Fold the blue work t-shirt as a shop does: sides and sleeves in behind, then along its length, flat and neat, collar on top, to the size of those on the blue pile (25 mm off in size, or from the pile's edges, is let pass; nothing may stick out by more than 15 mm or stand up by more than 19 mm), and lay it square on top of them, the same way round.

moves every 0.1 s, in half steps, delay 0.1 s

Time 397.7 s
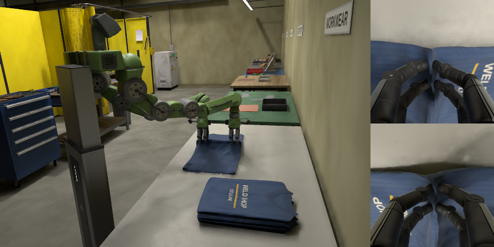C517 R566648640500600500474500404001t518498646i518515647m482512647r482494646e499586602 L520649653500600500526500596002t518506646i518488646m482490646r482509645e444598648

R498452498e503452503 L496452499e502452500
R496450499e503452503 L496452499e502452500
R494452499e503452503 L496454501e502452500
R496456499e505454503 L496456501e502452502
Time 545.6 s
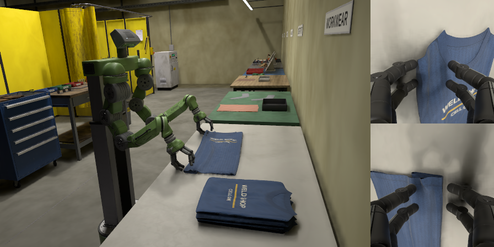C517 R494658584548587487416550522047t518468646i518532646m482532646r482468646e406637630 L532658726548587487584450477047t519532647i518468646m482468646r482532646e433638729

R496498501r500501500 L496500501m500501500r500499500
R492498502 L492498502
R488498503 L488498503
R487496505 L487496505
R485496505 L485494505
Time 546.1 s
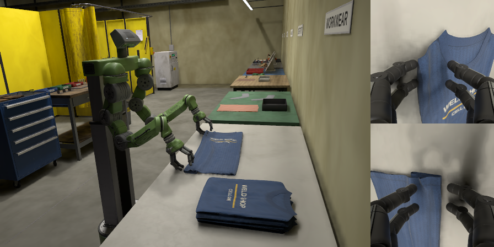C517 R493658584548587487416550522047t518469647i518532646m482532646r482469646e405637631 L531658726548587487584450477047t519531647i518468646m482469646r482531646e432638729

R482494504 L482492504
R482494504 L482494504
R482492504e488490509 L484490503e494502499
R484486503e493492506 L485486505e487492499
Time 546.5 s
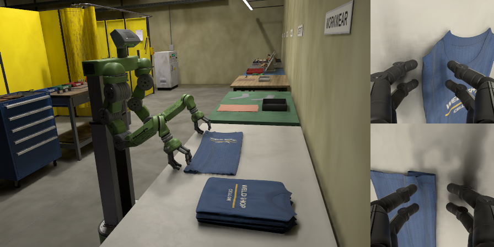C517 R490657585548587487416550522047t518469647i518532646m482532646r482469646e403637632 L528657727548587487584450477047t519531647i518468646m482469646r482531646e430638729

R486482503 L487484505
R488480503 L488480503
R492476502 L492474502
R496468501 L496470501
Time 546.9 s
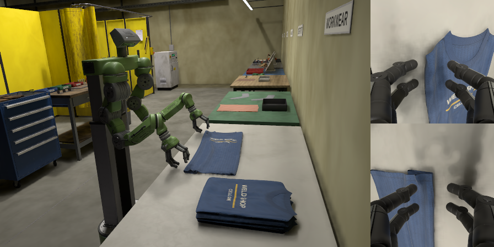C517 R487654586548587487416550522047t518469647i518532646m482532646r482469646e401636633 L526654728548587487584450477047t519531647i518468646m482469646r482531646e428636729

R500466500500500502500 L500468500500500502500
R506466499502500508500 L503466497502500508500
R510468498503500512500 L507468496502500510500
R510468498503500512500 L510470498503500512500
